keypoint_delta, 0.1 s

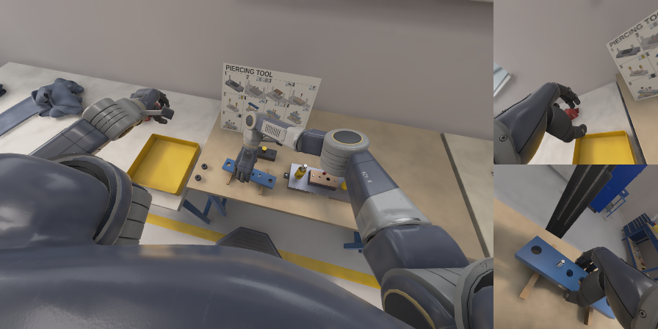R 11 655 300, 0 100 0, -35 0 -94, 48, tips 17 15 125, 21 77 125, 4 77 126, -13 77 121, -28 76 109. L -284 420 423, -2 94 34, 7 34 -94, 43, tips 15 -18 124, 24 -75 126, 6 -75 126, -10 -40 66, -21 -39 59. Base. Head 14 62. Camera 693, 0 89 47, 100 0 0

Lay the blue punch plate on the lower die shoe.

R510470497501499484500499517t501542487i500477495m501486496r500496499l500497500 L500499498501502496500499504t500501500m500500500r500500500l500500500 B500500500 E500499
